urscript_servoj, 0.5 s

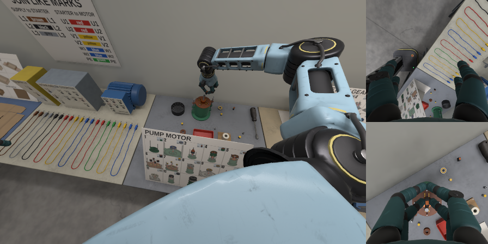R joints 97 56 -116 89 -106 74 12, 539 -396 192, 14 -31 -94, -90 -43 0, 0, tips 19 -7 131, 19 6 130, -19 11 131, -19 -11 132. L joints 135 83 -122 113 -80 100 29, 398 383 354, 0 0 -100, 100 0 0, 112, tips 19 66 131, 19 -66 131, -19 -66 131, -19 66 131. Torso joints 851. Base. Head -26 57. Camera 116 -30 687, 48 -24 -84, -43 -90 0
servoj([1.6972, 0.9853, -2.0175, 1.5502, -1.8538, 1.2852, 0.2030]) # right
rq_move(255) # right
set_thumb([0.019, -0.007, 0.131]) # right
set_index([0.019, 0.006, 0.130]) # right
set_middle([-0.019, 0.011, 0.131]) # right
set_ring([-0.019, -0.011, 0.132]) # right
servoj([2.3627, 1.4446, -2.1363, 1.9707, -1.4005, 1.7398, 0.5139]) # left
rq_move(0) # left
set_thumb([0.019, 0.066, 0.131]) # left
set_index([0.019, -0.066, 0.131]) # left
set_middle([-0.019, -0.066, 0.131]) # left
set_ring([-0.019, 0.066, 0.131]) # left
set_torso([0.851])
set_base([0.000, 0.000, 0.0000])
set_head([-0.4496, 0.9997])

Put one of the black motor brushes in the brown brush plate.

servoj([1.5896, 0.7783, -2.0333, 1.2767, -1.7699, 1.3582, 0.0954]) # right
set_thumb([0.019, -0.006, 0.129]) # right
set_index([0.019, 0.003, 0.129]) # right
set_middle([-0.019, 0.005, 0.129]) # right
set_ring([-0.019, -0.004, 0.129]) # right
set_head([-0.4473, 0.9997])
